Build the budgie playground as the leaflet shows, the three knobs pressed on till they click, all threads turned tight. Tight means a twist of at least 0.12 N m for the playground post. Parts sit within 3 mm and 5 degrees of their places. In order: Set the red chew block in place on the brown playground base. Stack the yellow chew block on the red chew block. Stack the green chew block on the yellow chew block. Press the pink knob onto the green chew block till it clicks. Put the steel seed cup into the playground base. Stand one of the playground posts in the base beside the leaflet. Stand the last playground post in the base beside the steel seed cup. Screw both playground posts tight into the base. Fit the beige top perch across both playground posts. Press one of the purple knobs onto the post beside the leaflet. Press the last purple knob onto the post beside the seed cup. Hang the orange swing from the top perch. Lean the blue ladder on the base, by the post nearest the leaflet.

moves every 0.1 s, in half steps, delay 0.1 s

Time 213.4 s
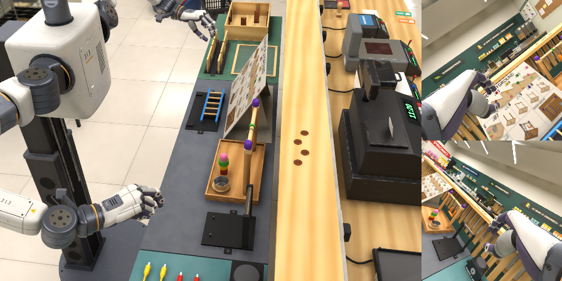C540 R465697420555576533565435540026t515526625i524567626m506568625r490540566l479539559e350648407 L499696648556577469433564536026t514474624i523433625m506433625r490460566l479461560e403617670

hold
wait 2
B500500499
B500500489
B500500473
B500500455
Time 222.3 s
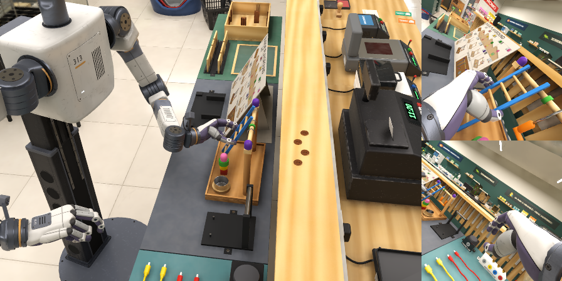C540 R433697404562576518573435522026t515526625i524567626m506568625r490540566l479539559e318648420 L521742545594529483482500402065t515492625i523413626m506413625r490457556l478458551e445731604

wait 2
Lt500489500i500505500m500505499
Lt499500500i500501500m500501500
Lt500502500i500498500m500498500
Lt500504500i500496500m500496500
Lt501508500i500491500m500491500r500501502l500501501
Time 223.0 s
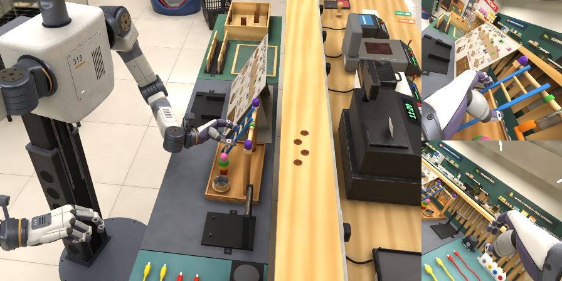C540 R433697404562576518573435522026t515526625i524567626m506568625r490540566l479539559e318648419 L521743545594529482482500402068t514495625i524412626m506412625r490457556l478458551e444731604

Lt501508500i500492500r500503503l500502504
Lt500505500i500496500r500501505l500501503
Lm500499500r500501503l501501505
L494498501r500500502
L482496504r500500502l500500503e482504504
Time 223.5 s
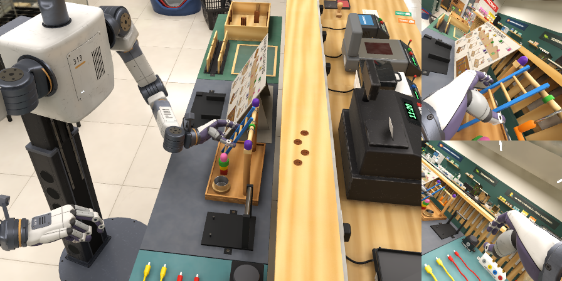C540 R433697404562576518573435522026t515526625i524567626m506568625r490540566l479539559e318648419 L521743545594529482482500402084t515503625i524404626m506403625r490459560l478460555e444731604

L467492508r500500502l500500502e462508507
L454486511r500500502l500500502e447512508
L454486511r500500502e445510507
L465490506r500500502e456506505
L480494503r500500502e472504501
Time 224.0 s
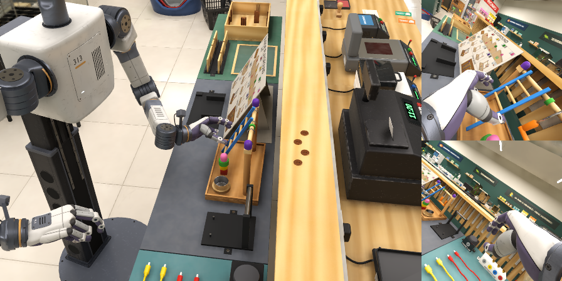C540 R433697404562576518573435522026t515526625i524567626m506568625r490540566l479539559e318648419 L513740547594530482482500402084t515503625i524404626m506403625r490459563l478460559e435733605

hold
Lr500501501
hold
hold
hold
L485496504e476502502
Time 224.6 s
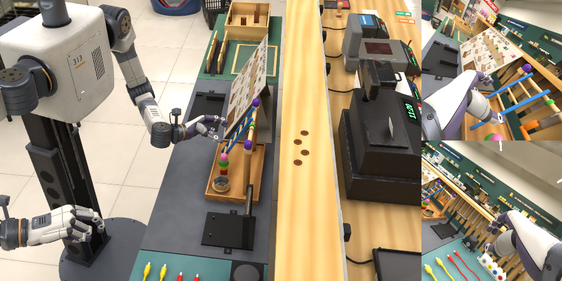C540 R433697404562576518573435522026t515526625i524567626m506568625r490540566l479539559e318648420 L510740547594529482482500402084t515503625i524404626m506403625r490460566l478460559e431733605

L467490508e449504502
L444480515e421502506
L426470522e417496518
L411464529e406488525
L409462532e406482529
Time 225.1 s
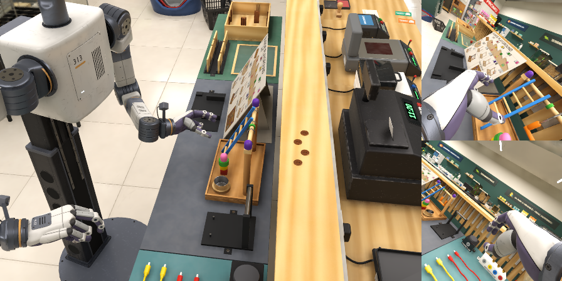C540 R433697404562576518573435522026t515526625i524567626m506568625r490540566l479539559e318648419 L498735551594530482481500402084t515503625i524404626m506403625r490460566l478460559e418734607

L416466529e411478526
L430470523e417476518
L454480515e437480511
L472488511e466488509
L486494505e488496506
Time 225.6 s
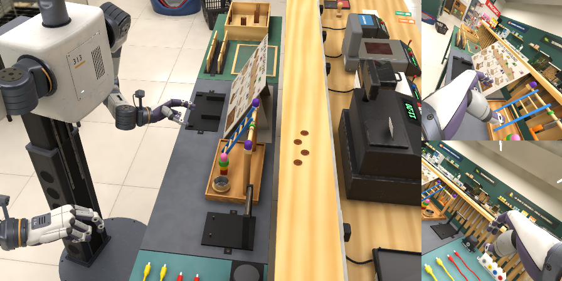C540 R433697404562576518573435522026t515526625i524567626m506568625r490540566l479539559e318648419 L480727557594530482482500402084t515503625i524404626m506403625r490460566l478460559e397728612

hold
hold
hold
hold
hold
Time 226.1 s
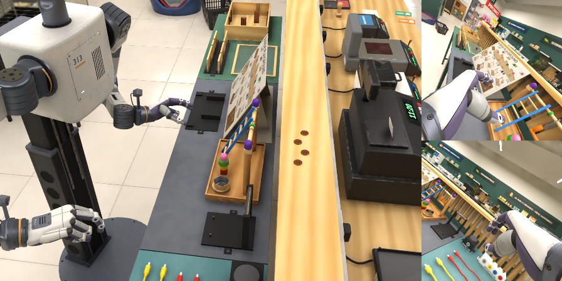C540 R433697404562576518573435522026t515526625i524567626m506568625r490540566l479539559e318648419 L479727557594529482482500402084t515503625i524404626m506403625r490460566l478460559e395728613

hold
hold
hold
hold
hold
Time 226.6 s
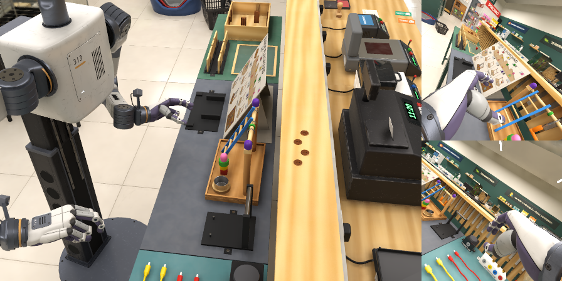C540 R433697404562576518573435522026t515526625i524567626m506568625r490540566l479539559e318648420 L479727557594529482482500402084t515503625i524404626m506403625r490460566l478460559e395728613

done
